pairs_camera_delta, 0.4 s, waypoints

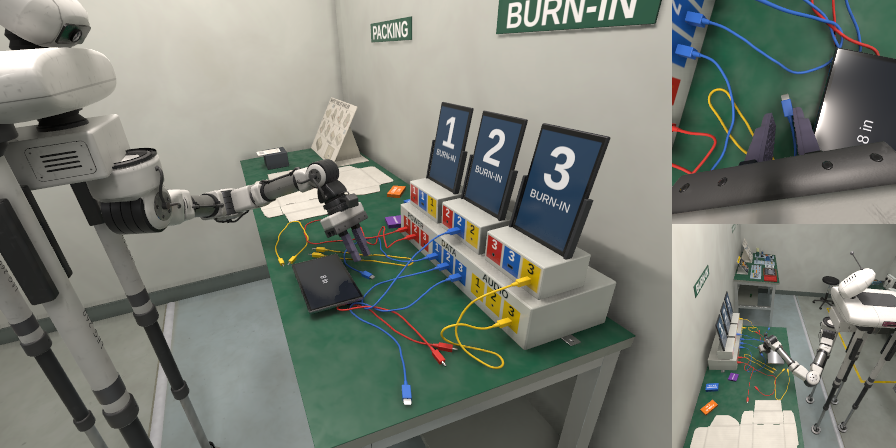R 63 76 927, 43 90 5, -72 37 -59, 24. Base. Camera 546, -10 -89 -45

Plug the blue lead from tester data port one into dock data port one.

position x=-3 y=+9 z=-1 rotation rx=+0.0 ry=+0.5 rz=+0.4 | base forward=+0 left=+0 turn_left=+0.0
